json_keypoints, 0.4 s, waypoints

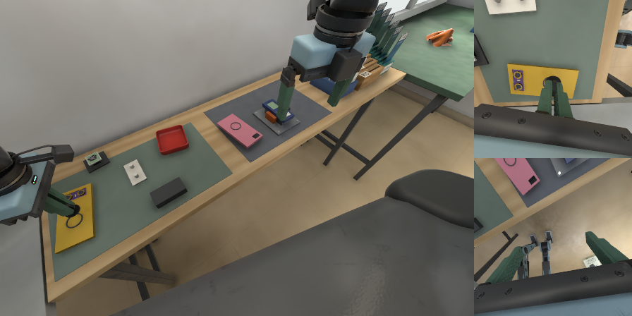R 423 -264 227, 0 0 -100, 0 -100 0, 110. L 467 269 74, 0 1 -100, -100 1 0, 6. Base. Camera 198 -26 452, 56 -21 -80, -36 -93 0
{"right": {"points": [423.0, -263.8, 346.7, 423.2, -198.8, 226.7, 423.2, -328.8, 226.6]}, "left": {"points": [467.5, 268.0, 194.0, 454.2, 268.8, 74.0, 480.0, 268.5, 73.9]}, "base": [0.0, 0.0, 0.000]}

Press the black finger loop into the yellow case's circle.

{"right": {"points": [423.1, -263.9, 347.0, 423.3, -198.9, 227.0, 423.2, -328.9, 227.0]}, "left": {"points": [468.0, 292.5, 175.2, 457.8, 292.3, 55.2, 478.0, 294.7, 55.2]}}
